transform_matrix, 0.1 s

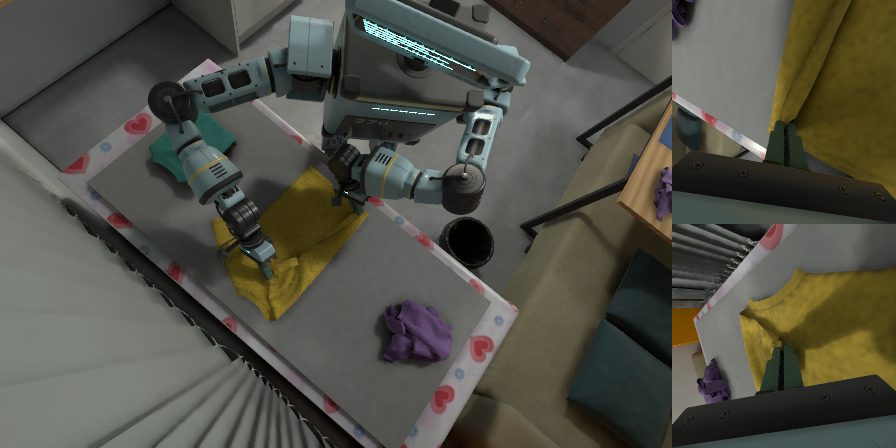R 524 -320 40, 58 32 -75, -47 -61 -63, 3. L 313 -58 42, 35 36 -87, -53 -68 -50, 4. Base. Camera 684 -285 1086, -29 14 -95, -1 99 16
right matrix: 0.663 -0.473 0.580 0.524 -0.720 -0.614 0.322 -0.320 0.204 -0.632 -0.748 0.040; gripper: 0.003
left matrix: 0.771 -0.534 0.348 0.313 -0.636 -0.683 0.359 -0.058 0.046 -0.498 -0.866 0.042; gripper: 0.004
base: 0.000 0.000 0.000

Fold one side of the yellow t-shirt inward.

right matrix: 0.662 -0.470 0.584 0.524 -0.720 -0.614 0.322 -0.320 0.207 -0.634 -0.745 0.040; gripper: 0.002
left matrix: 0.771 -0.534 0.348 0.313 -0.636 -0.683 0.360 -0.057 0.045 -0.499 -0.866 0.042; gripper: 0.000
